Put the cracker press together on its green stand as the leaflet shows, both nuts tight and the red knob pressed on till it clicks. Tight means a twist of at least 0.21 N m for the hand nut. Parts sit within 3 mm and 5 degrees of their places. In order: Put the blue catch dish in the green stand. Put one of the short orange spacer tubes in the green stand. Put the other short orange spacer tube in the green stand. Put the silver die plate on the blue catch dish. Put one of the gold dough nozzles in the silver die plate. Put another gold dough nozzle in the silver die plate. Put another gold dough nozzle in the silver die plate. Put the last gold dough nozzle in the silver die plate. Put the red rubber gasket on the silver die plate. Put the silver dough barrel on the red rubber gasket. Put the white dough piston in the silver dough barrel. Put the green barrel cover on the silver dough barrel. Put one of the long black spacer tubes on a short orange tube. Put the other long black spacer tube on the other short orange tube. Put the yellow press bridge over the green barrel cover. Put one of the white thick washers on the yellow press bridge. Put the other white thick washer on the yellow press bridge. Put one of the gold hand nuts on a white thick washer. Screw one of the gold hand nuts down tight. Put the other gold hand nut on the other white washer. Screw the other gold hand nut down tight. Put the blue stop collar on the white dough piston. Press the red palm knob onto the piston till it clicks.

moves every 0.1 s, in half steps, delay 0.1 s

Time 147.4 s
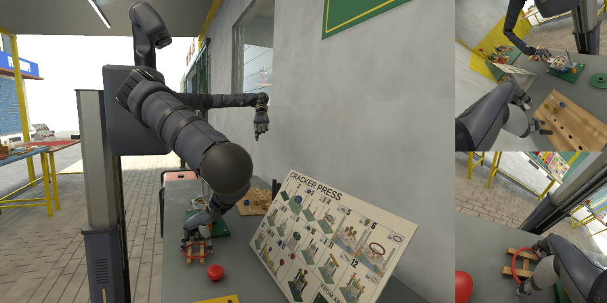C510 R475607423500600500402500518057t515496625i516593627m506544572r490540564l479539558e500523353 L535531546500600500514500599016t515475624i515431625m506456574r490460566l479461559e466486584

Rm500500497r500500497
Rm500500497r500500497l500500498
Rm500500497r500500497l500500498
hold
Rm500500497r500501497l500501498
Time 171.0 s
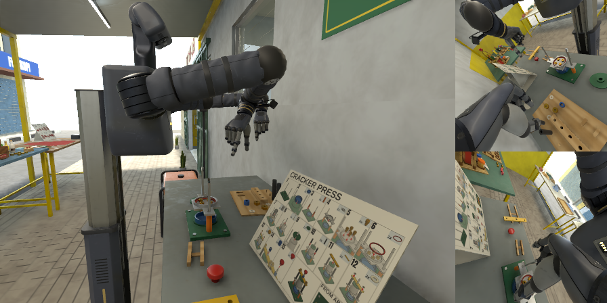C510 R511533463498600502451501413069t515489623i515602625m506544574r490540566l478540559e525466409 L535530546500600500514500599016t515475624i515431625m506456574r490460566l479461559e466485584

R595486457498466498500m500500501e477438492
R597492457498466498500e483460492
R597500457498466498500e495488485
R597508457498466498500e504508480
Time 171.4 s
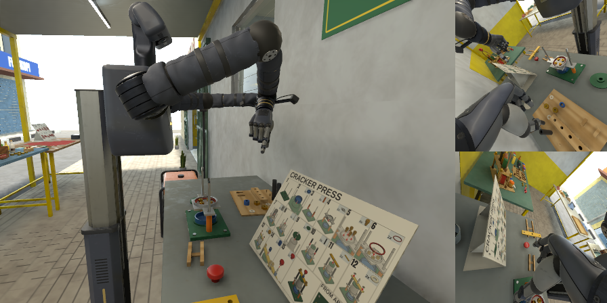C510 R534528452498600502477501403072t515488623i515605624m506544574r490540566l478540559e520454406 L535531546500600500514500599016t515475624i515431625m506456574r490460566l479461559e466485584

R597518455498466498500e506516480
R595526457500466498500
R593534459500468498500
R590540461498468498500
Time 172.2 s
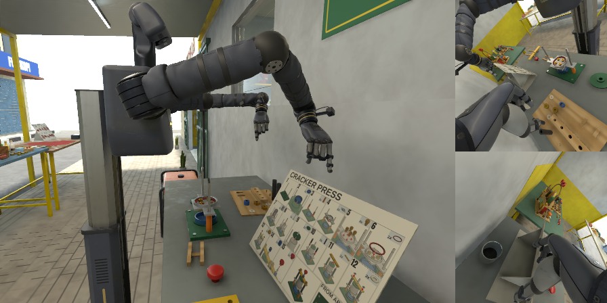C510 R575541434498600500525500403072t515488623i515605624m506544575r490540566l478540559e524464399 L535531546500600500514500599016t515475624i515431625m506456574r490460566l479461559e466485584

R563576474500478496500e515570489
R553580477500480496500e513568495
R540578482500484498500
R531572489502488498500
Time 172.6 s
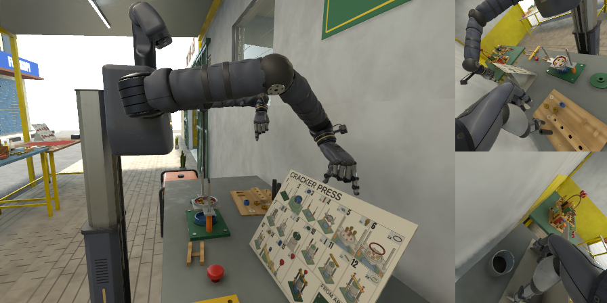C510 R589556428499600499541500409072t515488623i515605624m506544575r490540566l478540559e527477398 L535531546500600500514500599016t515475624i515431625m506456574r490460566l479461559e466485584

R525572492502490498500
R519576494500492498500
R513576495
R508572497500496498500e499560512
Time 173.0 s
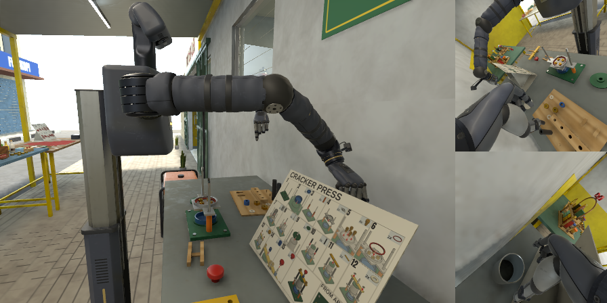C510 R595572425499600500548500412072t515488623i515605624m506544575r490540566l478540559e528488400 L535531546500600500514500599016t515475624i515431625m506456574r490460566l479461559e466485584

R504558498e496554504
R502542498e497534510
R502522500e497516508
hold
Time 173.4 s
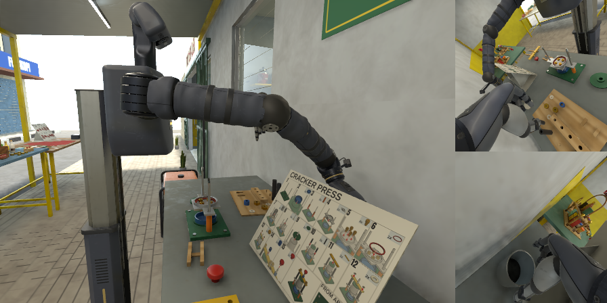C510 R597585425500600500550500413072t515488623i515605624m506544575r490540566l478540559e527499403 L535531546500600500514500599016t515475624i515431625m506456574r490460566l479461559e466485584

R498500500
hold
hold
hold
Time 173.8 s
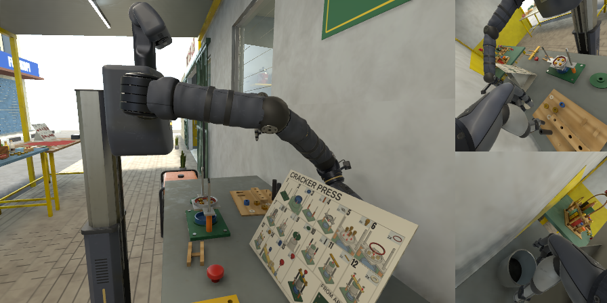C510 R597586425500600500550500413072t515488623i515605624m506544575r490540566l478540559e527500403 L535531546500600500514500599016t515475624i515431625m506456574r490460566l479461559e466485584

hold
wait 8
R500508500
R502518500
R502528500
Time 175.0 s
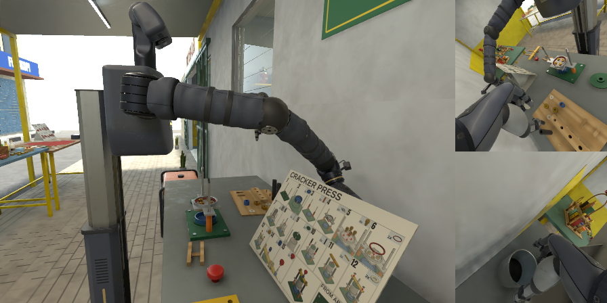C510 R597587425500600500550500413072t515488623i515605624m506544575r490540566l478540559e527500403 L535531546500600500514500599016t515475624i515431625m506456574r490460566l479461559e466485584

R500530500
R498526500
R498522500t500510501i500496501
R500514500i500495501
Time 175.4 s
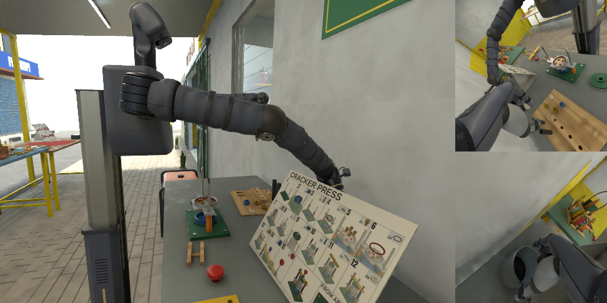C510 R597593425500600500550500413072t515488623i515605624m506544575r490540566l478540559e526505406 L535531546500600500514500599016t515475624i515431625m506456574r490460566l479461559e466485584

R500506500t500509501i500495501
Rt500507500i500502499
Rt500507501i499500500m500500499
Rt500513502i500493502m500500497r500501498l501500499
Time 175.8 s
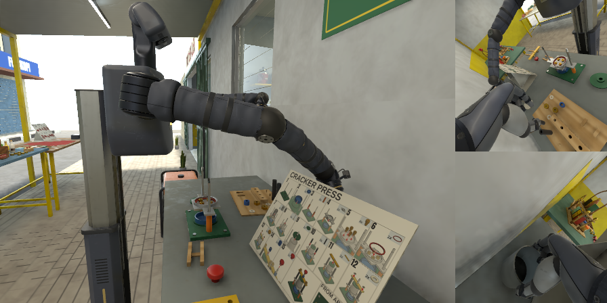C510 R597594425500600500550500413059t515497624i515599626m506544575r490540566l478540559e526506407 L535530546500600500514500599016t515475624i515431625m506456574r490460566l479461559e466485584

Rt500518502i500484503r500500497l501500497
Rt501519501i501483503m500500497
Rm500500497r500500497
Ri501486502m500500497r500500497l500500498
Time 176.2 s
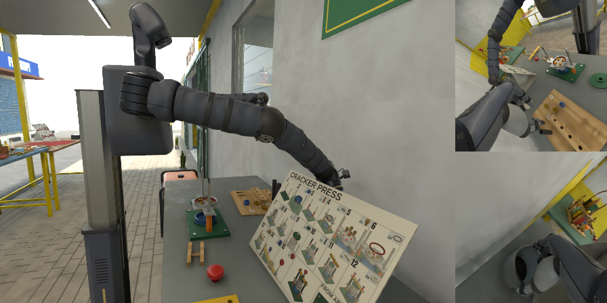C510 R597594425500600500550500413056t515499625i515597626m506544572r490540563l479540557e526506407 L535531546500600500514500599016t515475624i515431625m506456574r490460566l479461559e466485584

Ri500486502m500500497l500500498
Rm500500497r500500497l500501498
hold
Ri500487502m500500497r500501497l500501498
R500500500
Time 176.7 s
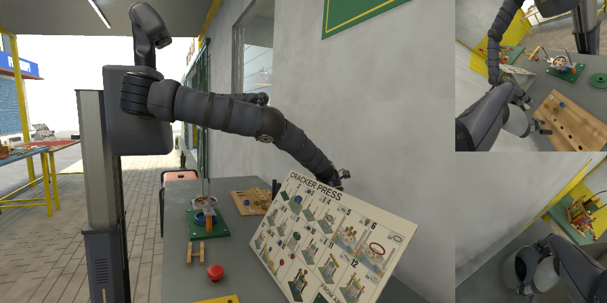C510 R597594425500600500550500413057t515498624i515596627m506544567r490540559l479541554e526506407 L535531546500600500514500599016t515475624i515431625m506456574r490460566l479461559e466485584

R500492500m500500497l500501498
R500484500m500501498r499501498l500501498
R500476500
R500476500
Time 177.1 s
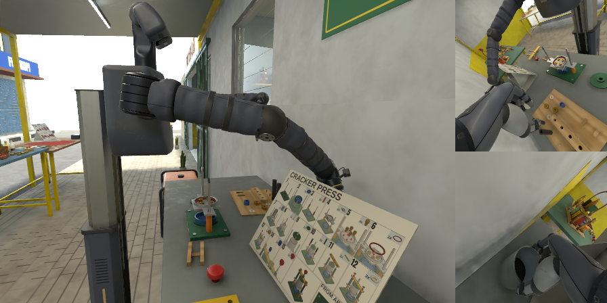C510 R597593425500600500550500413057t515498624i515595627m506544564r490541557l478542552e526505406 L535531546500600500514500599016t515475624i515431625m506456574r490460566l479461559e466485584

R500482500t500520501m500500499r500502499
hold
R500496500
hold
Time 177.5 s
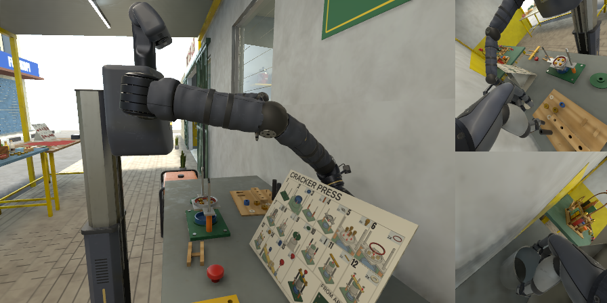C510 R597589425500600500550500413057t515498624i515595627m506545563r490543556l478542551e527503405 L535531546500600500514500599016t515475624i515431625m506456574r490460566l479461559e466485584

R500494500
R498480500
R496462500
R496442500500502500500
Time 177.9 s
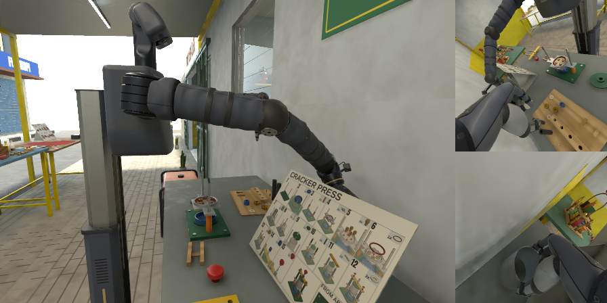C510 R597588425500600500550500413057t515498624i515595627m506545562r490543556l478542551e527501404 L535531546500600500514500599016t515475624i515431625m506456574r490460566l479461559e466485584

R496428502
R494422503500502500500
R492424503500504500500
R489424505500506502500
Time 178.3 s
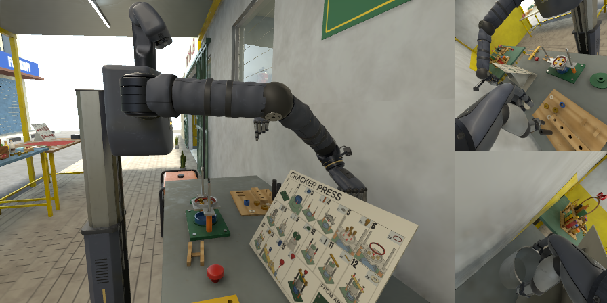C510 R596571425501600500548500412057t515498624i515595627m506545562r490543556l478542551e528491399 L535531546500600500514500599016t515475624i515431625m506456574r490460566l479461559e466485584

R487424507500506502500
R483424506500506500500
R481424506500508500500
R479424510500510500500
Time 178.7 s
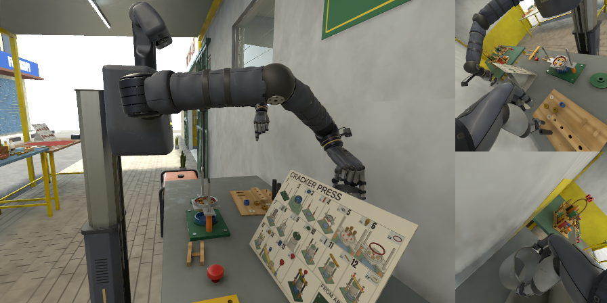C510 R593555426500600500544500410057t515498624i515595627m506545562r490543556l478542551e527481396 L535531546500600500514500599016t515475624i515431625m506456574r490460566l479461559e466485584

R475426514500512502500
R464418515500516502500
R454412521500522500500
R443410524500526500500
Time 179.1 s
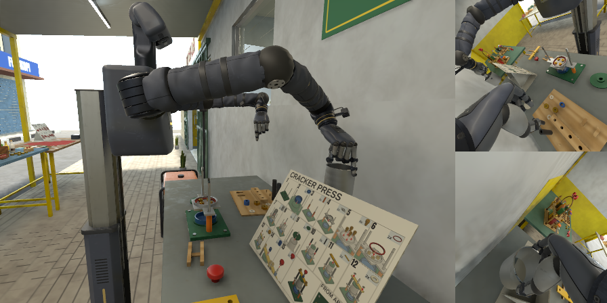C510 R588540429500600500536500407057t515498624i515595627m506545562r490543556l478542551e526472395 L535531546500600500514500599016t515475624i515431625m506456574r490460566l479461559e466485584

R435416530498530502500e484442519
R426426533498534502500e479428532
R420436536500536502500e476430534
R418448538500538502500e475438534
